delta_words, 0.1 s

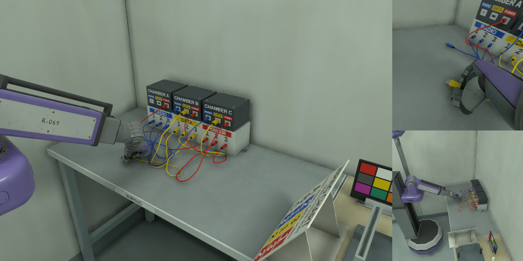R -277 665 1044, -38 92 7, 28 4 96, 0, tips 18 35 104, 19 60 104, 7 32 77, -8 29 70, -16 30 60. Base. Camera 1423, -1 46 89, 100 2 0

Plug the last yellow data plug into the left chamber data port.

R up 13t500504497i501495497m500499496r500500496l500500499 B500500500
